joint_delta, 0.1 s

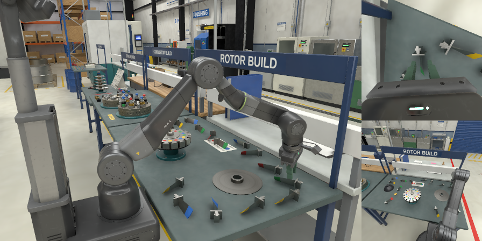R joints 10 54 58 11 56 -132, 720 -143 70, 22 12 -97, -86 -45 -25, 30. Torso joints 472. Base. Camera -38 -854 593, 36 89 -29, 92 -38 -3

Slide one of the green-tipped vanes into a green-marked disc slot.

R499494511499498499500 B500500500
